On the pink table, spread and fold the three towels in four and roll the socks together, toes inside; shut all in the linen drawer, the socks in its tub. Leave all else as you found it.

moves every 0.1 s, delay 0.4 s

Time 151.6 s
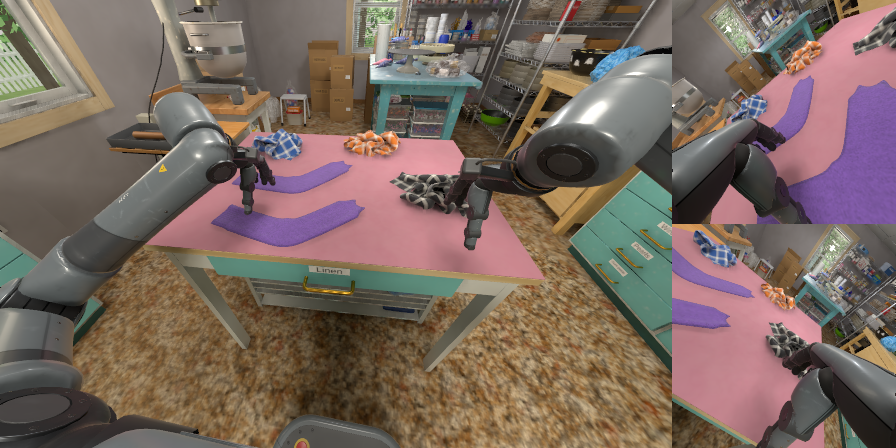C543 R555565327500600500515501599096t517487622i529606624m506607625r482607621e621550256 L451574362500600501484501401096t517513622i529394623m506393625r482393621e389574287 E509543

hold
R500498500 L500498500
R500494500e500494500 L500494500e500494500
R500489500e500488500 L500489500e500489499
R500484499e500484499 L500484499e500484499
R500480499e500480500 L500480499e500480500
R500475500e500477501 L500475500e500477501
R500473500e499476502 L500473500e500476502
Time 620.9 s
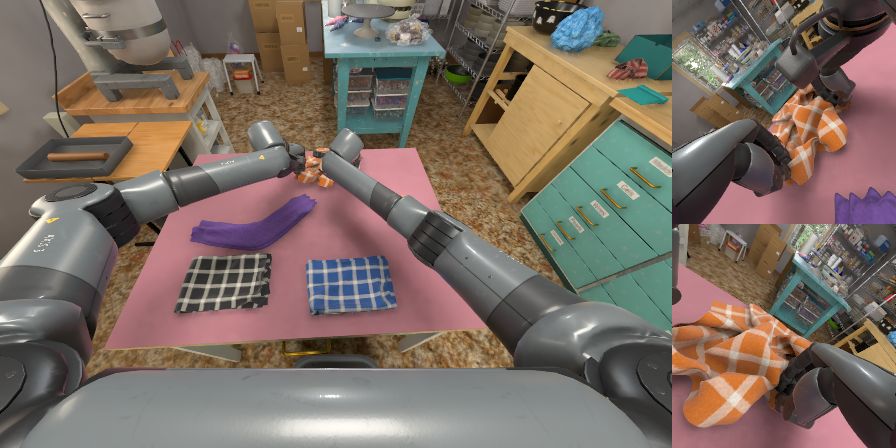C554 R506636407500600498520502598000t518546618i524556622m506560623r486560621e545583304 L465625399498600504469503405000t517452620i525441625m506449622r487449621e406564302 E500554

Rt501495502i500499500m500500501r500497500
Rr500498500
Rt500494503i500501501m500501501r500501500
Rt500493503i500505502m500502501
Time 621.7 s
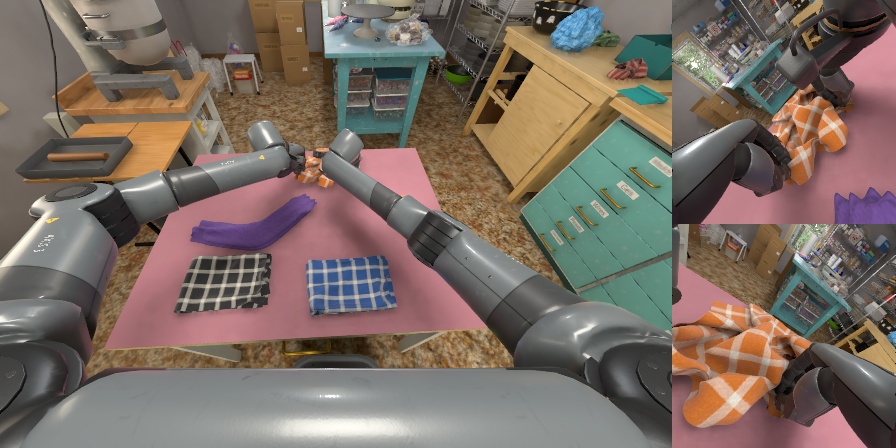C554 R506636407500600499520502598001t517539622i524555623m506558624r487556621e544583304 L465625399498600504469503405000t517452620i525441625m506449622r487449621e406564303 E500554

Rt501509497i500495499m500498499
Rt502516493i499491496m500496498
Rt504523488i499486494m500494497
Rt504523487i499485493m500494497r500499500
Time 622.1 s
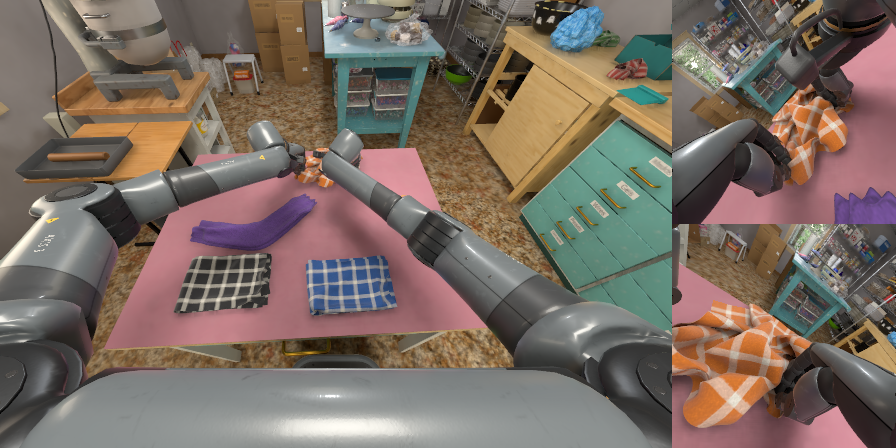C554 R505636407500600499520501598000t517544621i524555623m506555623r487553621e544583304 L465625399498600504469503405000t517452620i525441625m506449622r487449621e406564303 E500554

R500503499
Rm500494498
Rt505521489
R500504499
R500500500500500500500t501494504i500500502m500499502r500495500
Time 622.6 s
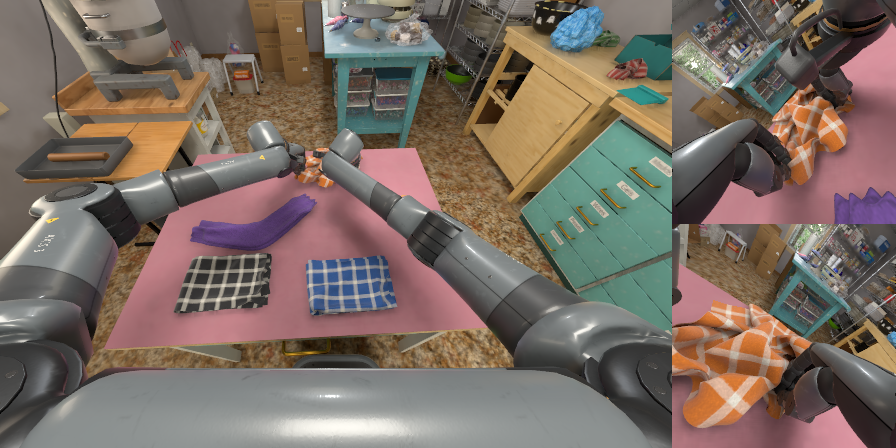C554 R506636407500600499520502598000t516548619i524554623m506554623r487552621e544583304 L465625399498600504469503405000t517452620i525441625m506449622r487449621e406564302 E500554

Rt501495504m500498502
Rt501497503i500497501m500497501
Rt500502501i500495500m500495500
Rt500504500i499494499m500495499
R500501500t501508498i500494498m500497499
R501497499500498500500t503523491i499486494m500493496 L501496501
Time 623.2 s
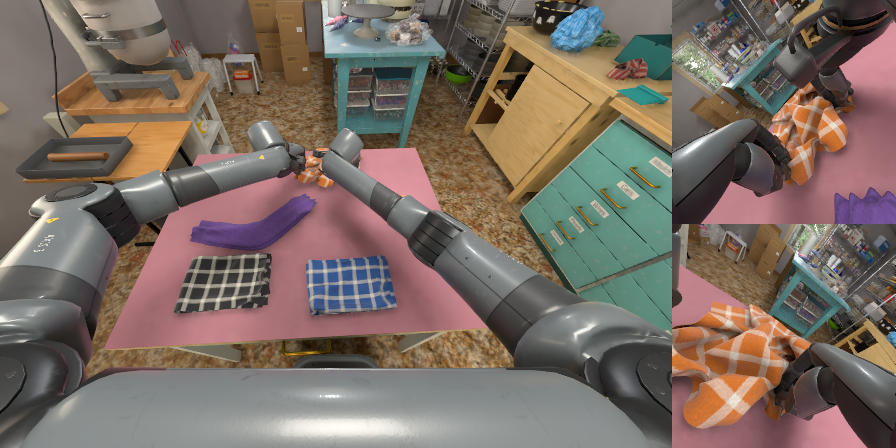C554 R505635407499600499520501598000t517543623i524554625m506552625r487548621e545583304 L465625399498600504469503405000t517452620i525441625m506449622r487449621e406564302 E500554

R503490498500496500500t504528487i499483493m500491495 L502491501501501500500
R507482497500494500500t503519491i499489495m500495496r500503500 L504484501503502499500
R509477495501492500500t502507497i500494498m500498498 L506479502503502499500
R511476493501494500500t501492500i500504499m500507500r499507499 L506473503503503499500
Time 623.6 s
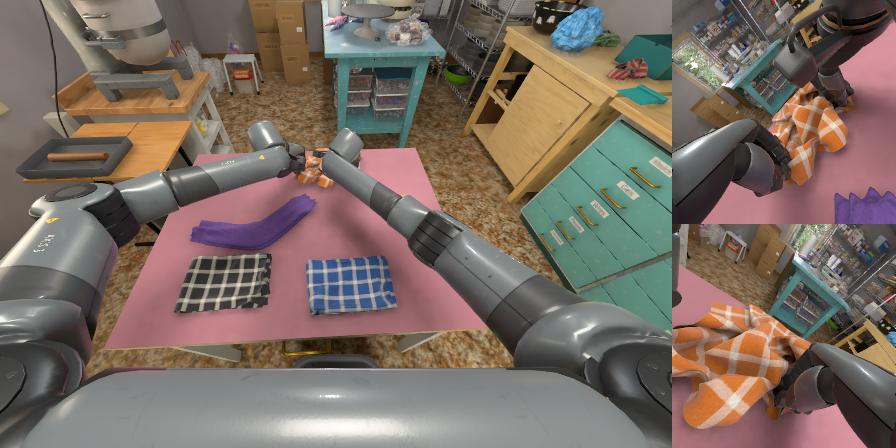C555 R506635407500600499519501598000t516544624i524552625m506550625r487547621e546583303 L466625399498600503469503405000t517452620i525441625m506449622r487449621e406564302 E500554

R514479492500497502500t501496500i500500499m500502499r500504500 L507469504504503498500
R516481491501500504500t501492500i501506500m500506500r499508500 L508469504504503497500
R519484490502502506500t501497500i500502500m500502500r500503501 L509469503504503497500
R521486489502502509500t500492500i501507500m500507500r499507500 L509468503504503498500
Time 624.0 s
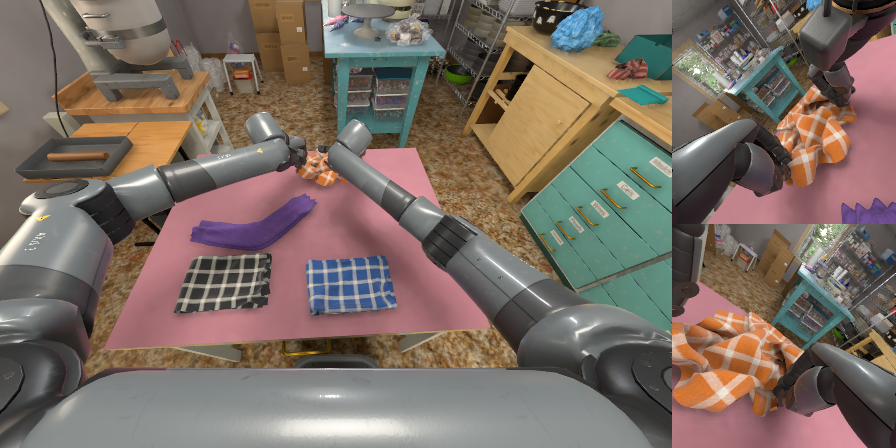C554 R509626405500600500510500600000t516543623i524553625m506552625r487551621e554585302 L468616401500600508466507406000t517452620i525441625m506449622r487449621e404561303 E500554

R522487489502502510500t500497500i500502500m500502500r500502500 L509468504503503498500e500485503
R521489489502502511500t500493500i501507500m500507500r499507500 L509469504503503497500
R520491489502503512500t500497500i500503500m500503500r500503500 L508469503503502497500
R519492489503503512500t500494500i501506500m500506500r499506500 L507470502503502498500
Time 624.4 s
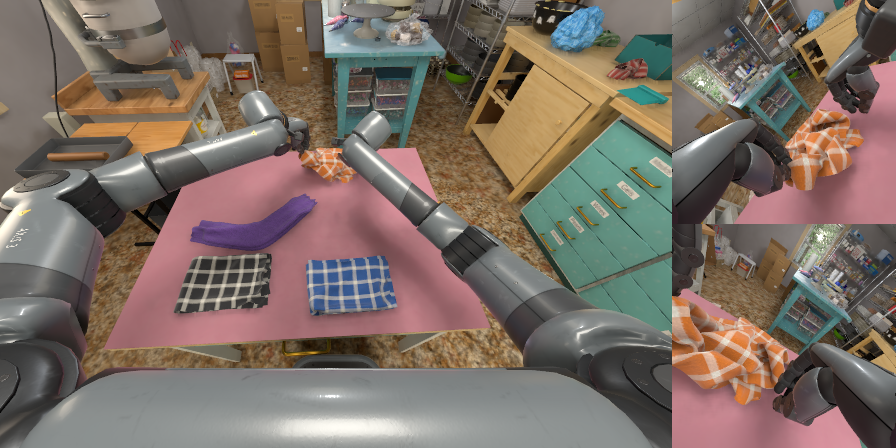C555 R517618400490599503511498599005t517536623i524557625m506558624r486558621e565590297 L472602402504599514462515409000t517452620i525441625m506449622r487449621e404557303 E500554

R519492488503503512500t500498500i500502500m500502500r500502500e519511480 L507471502503503498500
R518493488502503512500t500496500i500504500m500504500r500504500 L508470502503503498500
R517493488503503512500 L508469501503502498500
R515493488503503511500t500496500i500503500m500503500r500503500 L508468501503502497500
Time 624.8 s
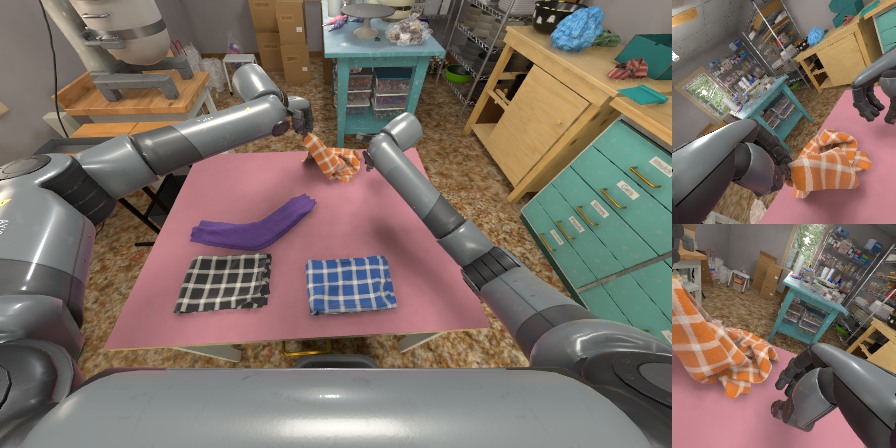C555 R526613396473596508515496599017t517530623i525563625m506563624r486564621e573596289 L475588404508598518459520411000t517452620i525441625m506449622r487449621e404551304 E500554

R513493488503503510500i500502500m500502500r500502500 L507467500503503497500
R512494488503502511500t500497500i500502500m500502500r500502500 L506468499504503498500
R512495488502502511500t500497500i500503500m500502500r500503500 L507468499504503498500e500487501
R513495488502503511500m500502500 L508468499503503498500
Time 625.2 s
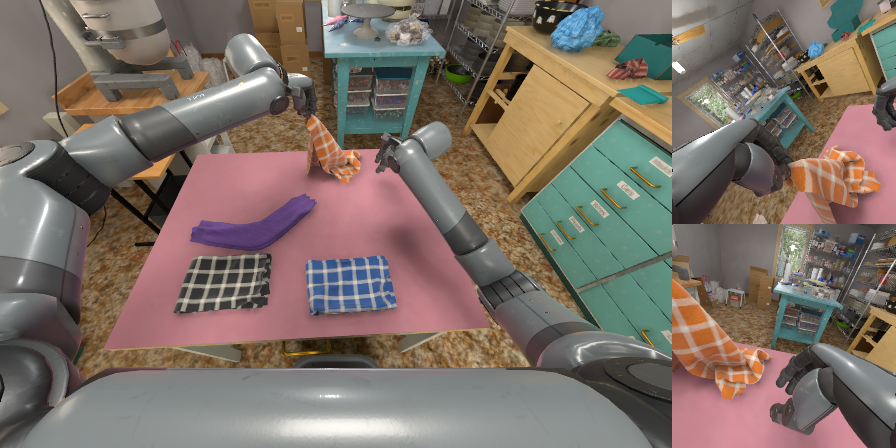C555 R533610390457589514521495598024t517527623i525567625m506567624r486567621e579601280 L479574405513597522457526414000t517452620i525441625m506449622r487449621e404547305 E500554

R512495488503503511500t500498500i500502500m500502500r500502500 L507467498503502498500
R511496488503502511500m500502500 L506468498504502498500
R510496488503502512500t500498500i500502500m500502500r500502500 L506468498504503497500
R509496488503503512500 L506467497503503498500
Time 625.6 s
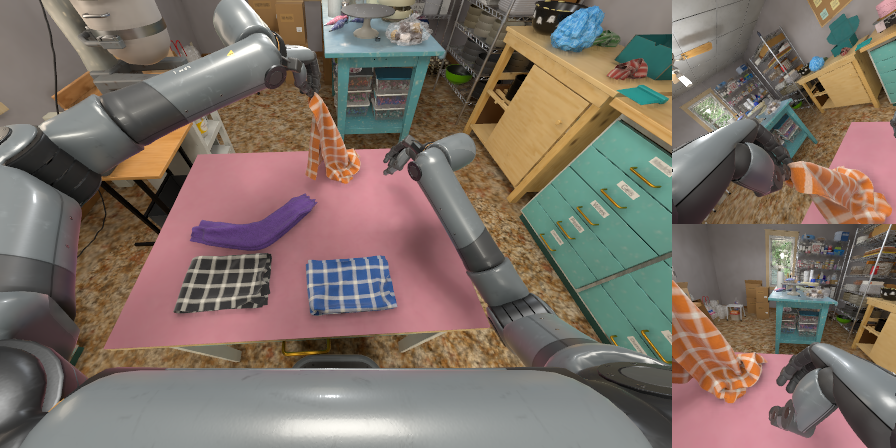C555 R538607385443580520526494596030t517523623i526570625m506570624r485571621e582605271 L482560404517595527453532417000t517452620i525441625m506449622r487449621e405542305 E500554

R509497488503503511500t500497500i500502500m500502500r500502500 L506467497503502498500
R508497487503503511500 L506468496503502498500
R506498487503502512500t500497500i500502500m500502500r500502500 L506468496502503499500e504484500
R504499487503502511500m500502500 L505467495502503499500
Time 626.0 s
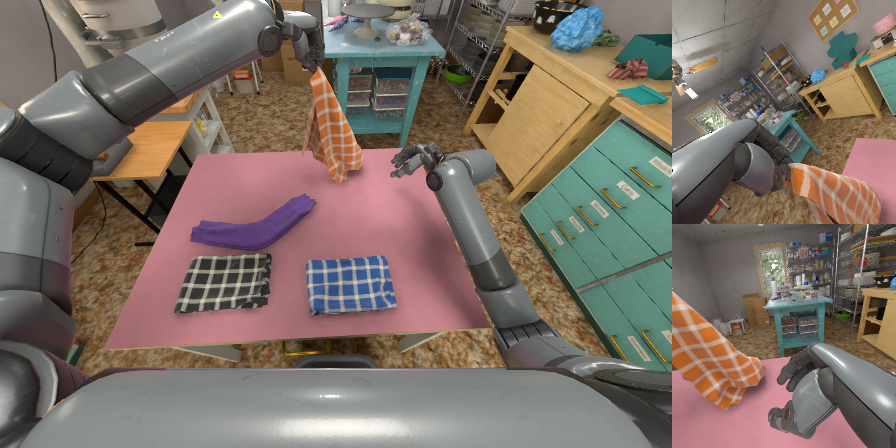C555 R542604380431568526531495595034t517522623i526572625m506572624r485573621e582609261 L485545403521593531451538421000t517452620i525441625m506449622r487449621e406538306 E500554

R503501486503503511500 L504467494502503499500
R500501486502503511500 L504469490501503500500
R498501487502502510500 L503471485500503500500
R496502488502502508500 L503474480500503500500
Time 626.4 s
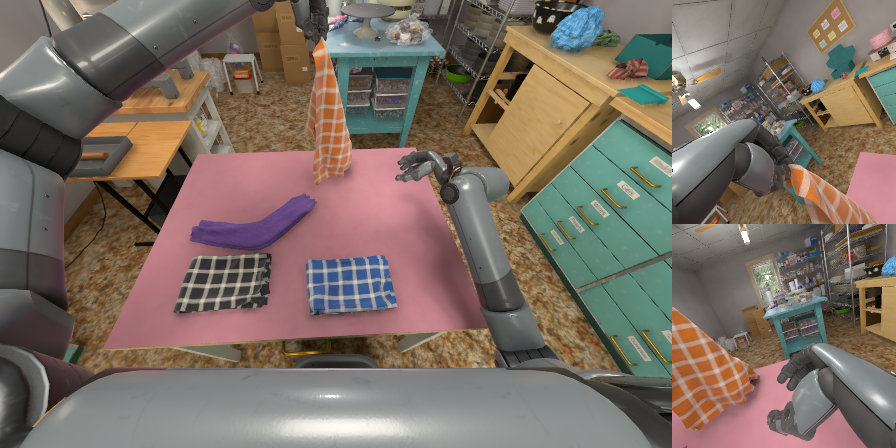C555 R545602375422553532535496594039t517519623i526574625m506575625r485575621e581612252 L488530402524591534449541425000t517452620i525441625m506449622r487449621e407531306 E500554

R495502489502502507500 L503476477500503500500
R494501489502501507500 L502478475500502500500
R494500490502501507500 L502480474500502500500
R494501491502501506500 L502483476500502500500
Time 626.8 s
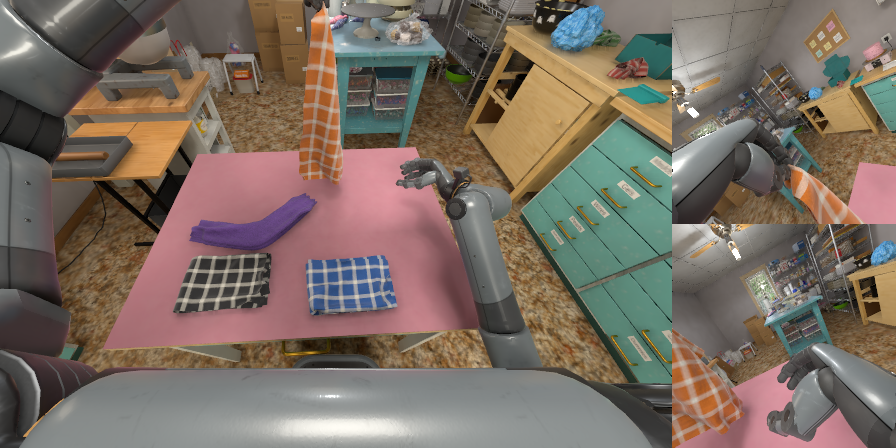C555 R544602369416540537539498592040t517518623i526575625m506575625r485575621e576615243 L490518395526591533446542427000t517452620i525441625m506449622r487449621e408526305 E500554

R494501493502501505500 L501486479499502500500
R495500495501501504500 L500490484499502500500
R496501496 L501493489
R498501498500500501500 L500496495e497495497
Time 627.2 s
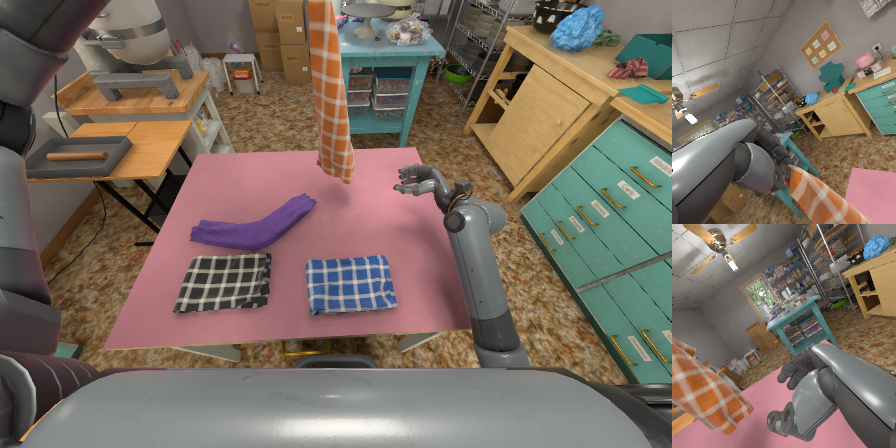C554 R542602365413530540541499591040t517518623i526575625m506575625r485575621e572617237 L491509384527590533444543429000t517452620i525441625m506449622r487449621e405523302 E500554

L500499498
hold
hold
hold
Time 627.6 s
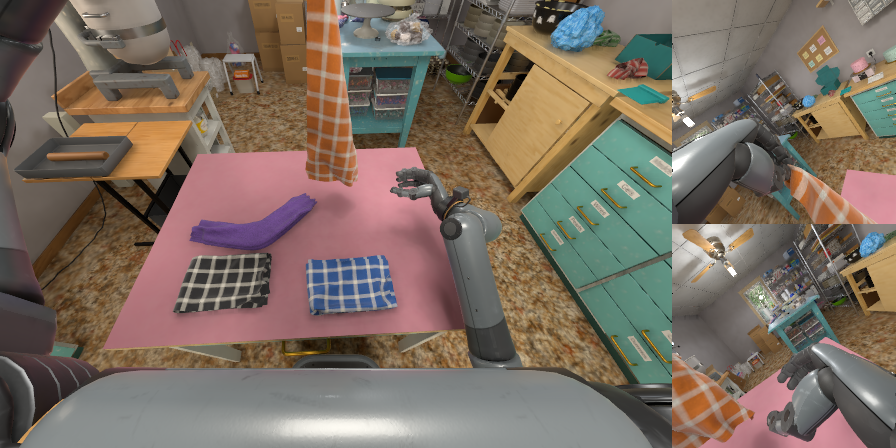C555 R540603363412526541542500591040t517518623i526575625m506575625r485575621e570617234 L491506379527591532442542430000t517452620i525441625m506449622r487449621e403522301 E500554

E500488
E500465
E500442
E500434
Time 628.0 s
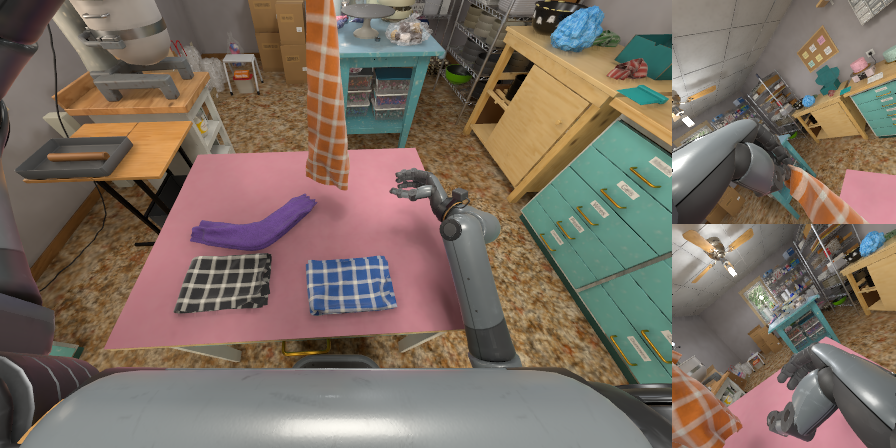C555 R540603363412526541542500591040t517518623i526575625m506575625r485575621e570617234 L491506379527591532442542430000t517452620i525441625m506449622r487449621e403522300 E500554

E500448
hold
hold
hold
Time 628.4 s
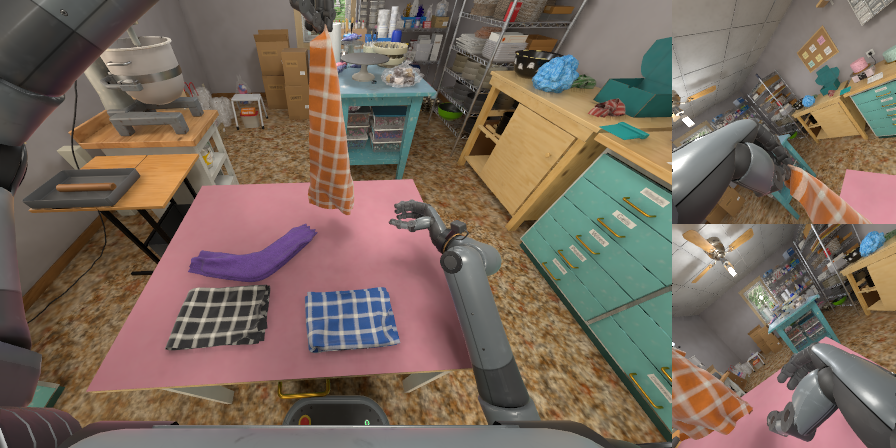C543 R540607360412526540542500591040t517518623i526575625m506575625r485575621e570621231 L491510376527591532442542430000t517452620i525441625m506449622r487449621e403525297 E500543

hold
hold
hold
hold
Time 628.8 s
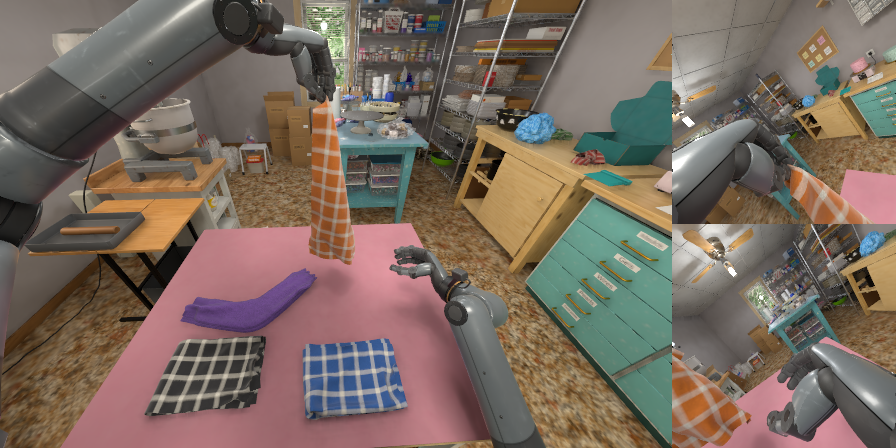C537 R540609358412526540542500591040t517518623i526575625m506575625r485575621e570623230 L491512374527591532442542430000t517452620i525441625m506449622r487449621e403528296 E500537

hold
hold
hold
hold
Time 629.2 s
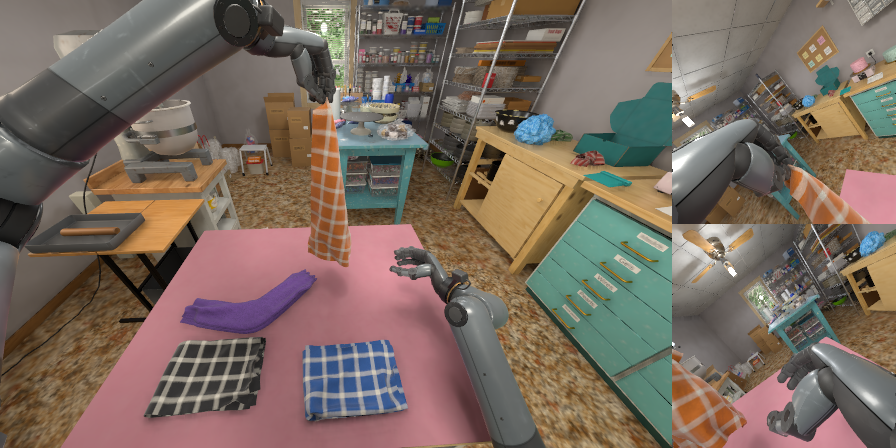C537 R540609358412526540542500591040t517518623i526575625m506575625r485575621e570623230 L491512374527591532442542430000t517452620i525441625m506449622r487449621e403528296 E500537

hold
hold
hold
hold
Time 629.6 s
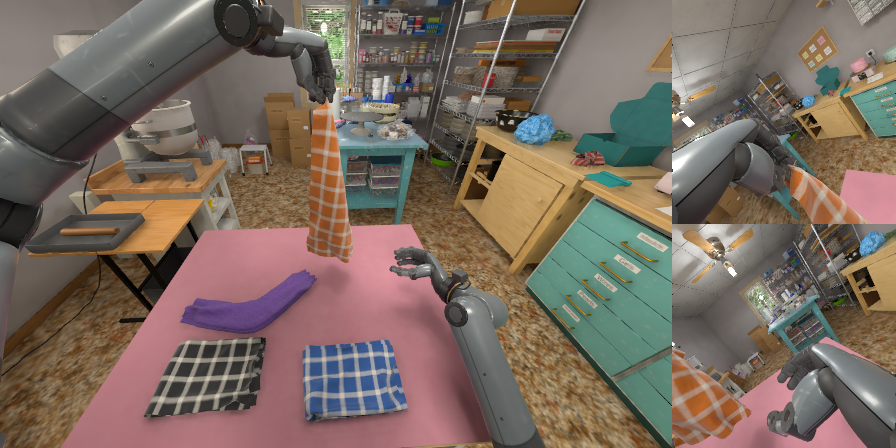C537 R540609358412526540542500591040t517518623i526575625m506575625r485575621e570623230 L491512374527591532442542430000t517452620i525441625m506449622r487449621e403528296 E500537

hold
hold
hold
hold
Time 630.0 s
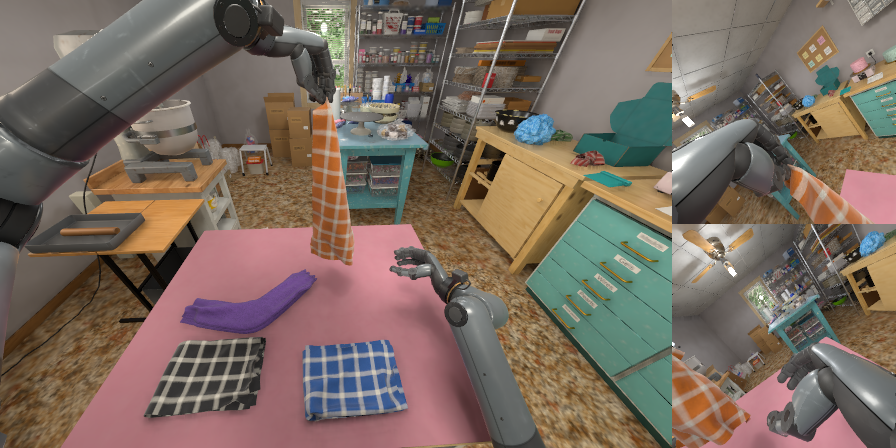C537 R540609358412526540542500591040t517518623i526575625m506575625r485575621e570623230 L491512374527591532442542430000t517452620i525441625m506449622r487449621e403528296 E500537

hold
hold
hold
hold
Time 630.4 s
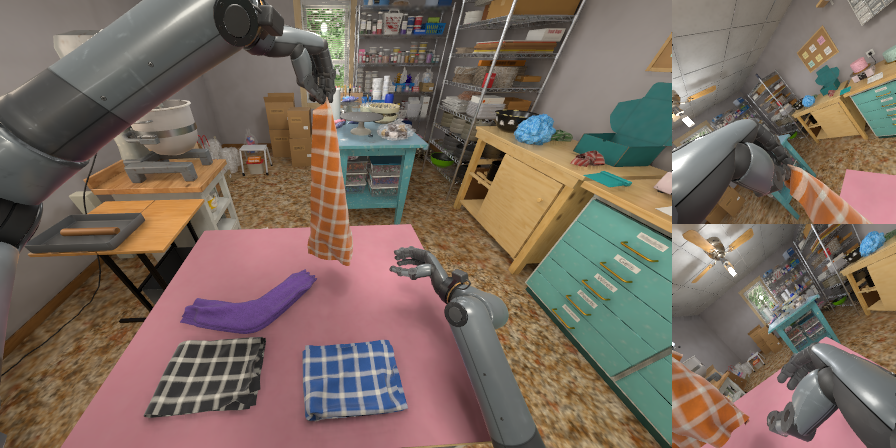C537 R540609358412526540542500591040t517518623i526575625m506575625r485575621e570623230 L491512374527591532442542430000t517452620i525441625m506449622r487449621e403528296 E500537

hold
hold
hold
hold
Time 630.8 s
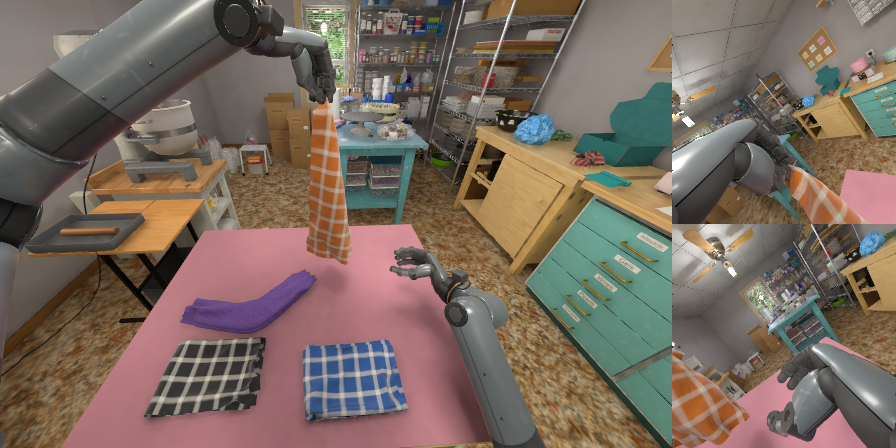C537 R540609358412526540542500591040t517518623i526575625m506575625r485575621e570623230 L491512374527591532442542430000t517452620i525441625m506449622r487449621e403528296 E500537

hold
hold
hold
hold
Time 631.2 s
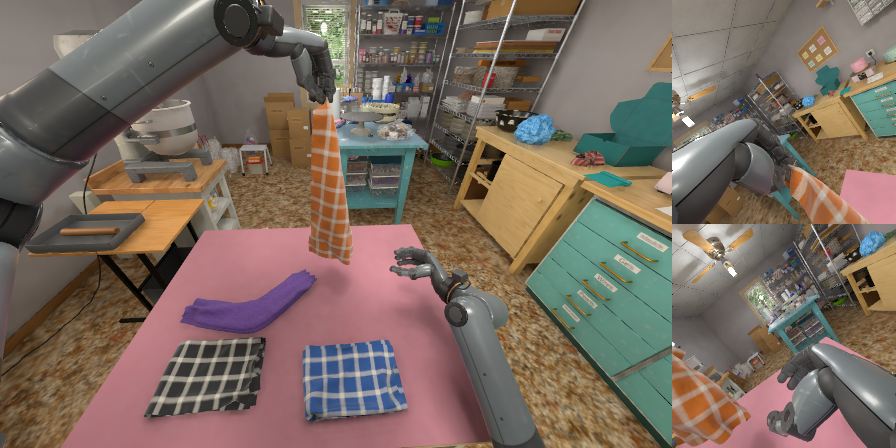C537 R540609358412526540542500591040t517518623i526575625m506575625r485575621e570623230 L491512374527591532442542430000t517452620i525441625m506449622r487449621e403528296 E500537

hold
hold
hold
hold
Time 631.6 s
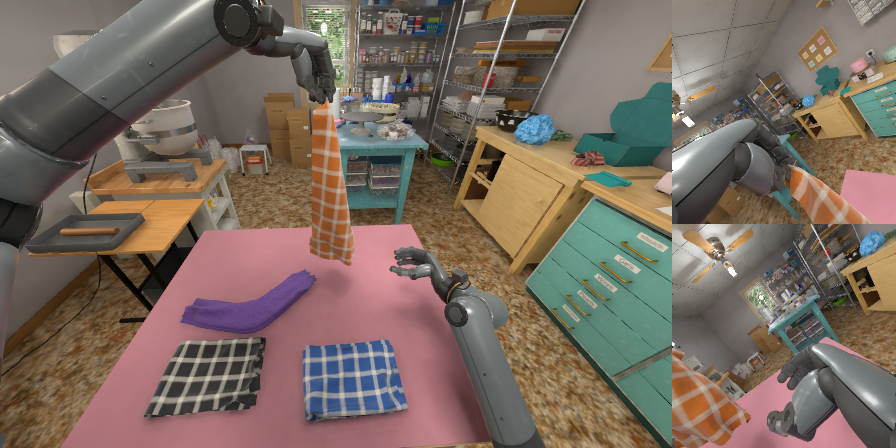C537 R540609358412526540542500591040t517518623i526575625m506575625r485575621e570623230 L491512374527591532442542430000t517452620i525441625m506449622r487449621e403528296 E500537

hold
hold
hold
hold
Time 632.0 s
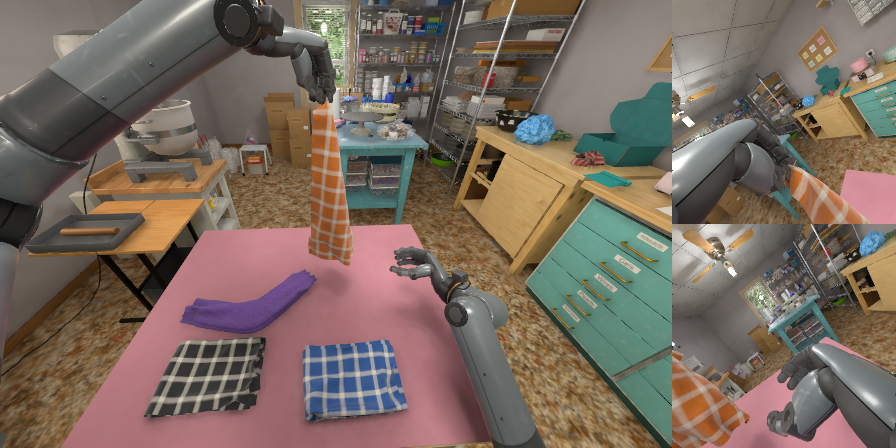C537 R540609358412526540542500591040t517518623i526575625m506575625r485575621e570623230 L491512374527591532442542430000t517452620i525441625m506449622r487449621e403528296 E500537

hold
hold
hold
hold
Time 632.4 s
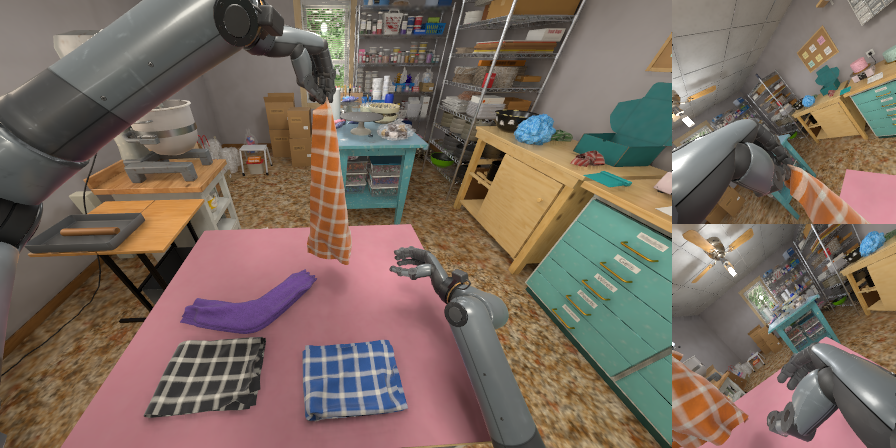C537 R540609358412526540542500591040t517518623i526575625m506575625r485575621e570623230 L491512374527591532442542430000t517452620i525441625m506449622r487449621e403528296 E500537

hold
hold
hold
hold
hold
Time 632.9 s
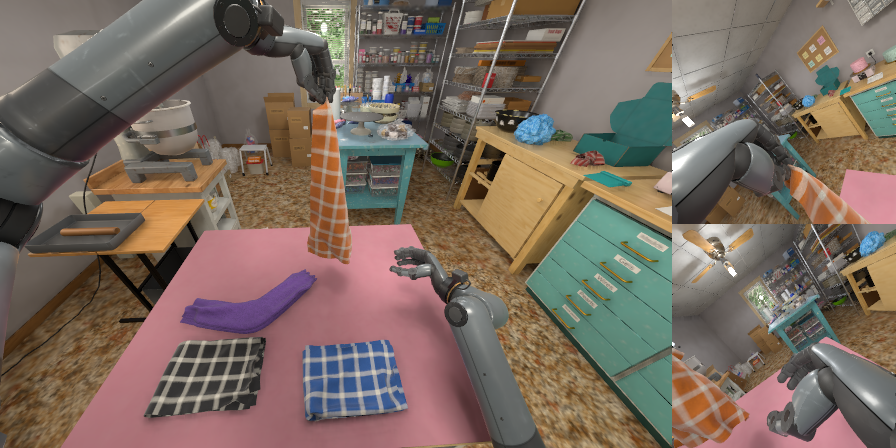C537 R540609358412526540542500591040t517518623i526575625m506575625r485575621e570623230 L491512374527591532442542430000t517452620i525441625m506449622r487449621e403528296 E500537

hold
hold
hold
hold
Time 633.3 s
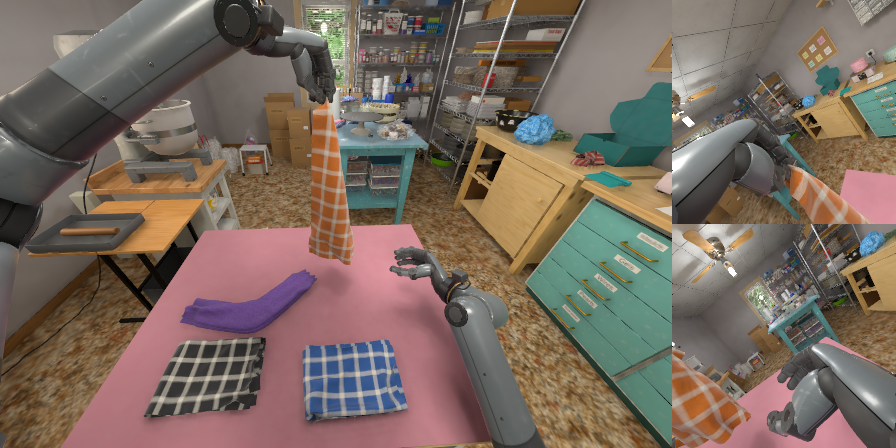C537 R540609358412526540542500591040t517518623i526575625m506575625r485575621e570623230 L491512374527591532442542430000t517452620i525441625m506449622r487449621e403528296 E500537

R500500500500501500500 L500500501500498499500
R499500500 L500500501499496498500
R498499499500501500500 L500500502499493496500
R498499499500502500500 L501500503499490495500
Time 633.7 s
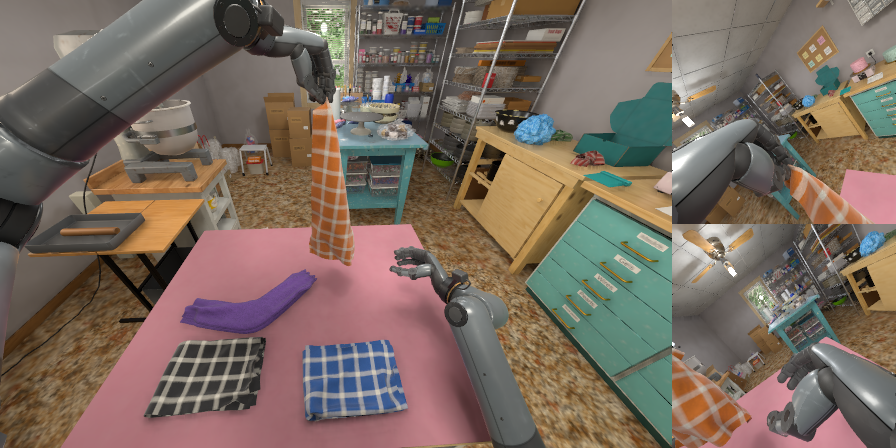C537 R540609358412526540542500591040t517518623i526575625m506575625r485575621e570623230 L491512374527591532442542430000t517452620i525441625m506449622r487449621e403528296 E500537

R499500499500502500500e498501497 L501501503498489495500
R498500499500502499500e501500497 L501501503498488495500
R498500499500503499500e501500497 L501501504498487495500
R498500499500503500500e500500497 L501501504498487494500
